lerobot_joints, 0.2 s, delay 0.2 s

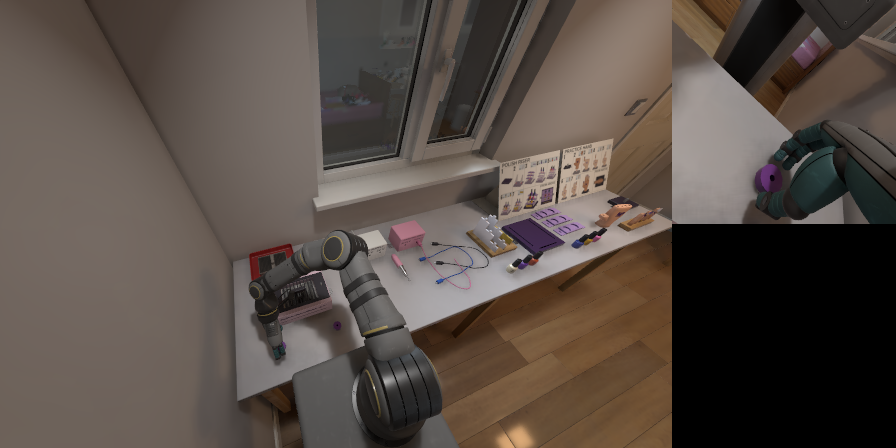R joints 5 74 46 91 -29 64 -126, 312 220 27, 0 0 -100, -100 9 0, 36, tips 13 15 105, 20 64 105, 5 64 105. Torso joints 584. Base. Camera 17 132 819, 68 -24 -70, -33 -94 0
{"j1.pos": 4.5, "j2.pos": 74.3, "j3.pos": 46.4, "j4.pos": 91.3, "j5.pos": -28.8, "j6.pos": 64.1, "j7.pos": -125.8, "grip.pos": 44, "thumb_x.pos": 13.0, "thumb_y.pos": 15.4, "thumb_z.pos": 104.7, "index_x.pos": 20.2, "index_y.pos": 63.7, "index_z.pos": 105.4, "middle_x.pos": 5.3, "middle_y.pos": 63.7, "middle_z.pos": 105.3, "t1.pos": 583.7, "forward.pos": 0.0, "left.pos": 0.0, "turn_left.pos": 0.0}

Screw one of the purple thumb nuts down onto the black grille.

{"j1.pos": 4.1, "j2.pos": 75.6, "j3.pos": 45.6, "j4.pos": 90.5, "j5.pos": -29.3, "j6.pos": 63.3, "j7.pos": -126.3, "grip.pos": 27, "thumb_x.pos": 13.0, "thumb_y.pos": 21.1, "thumb_z.pos": 104.7, "index_x.pos": 20.2, "index_y.pos": 55.7, "index_z.pos": 105.4, "middle_x.pos": 5.2, "middle_y.pos": 55.7, "middle_z.pos": 105.3, "t1.pos": 583.7, "forward.pos": 0.1, "left.pos": 0.1, "turn_left.pos": 0.0}
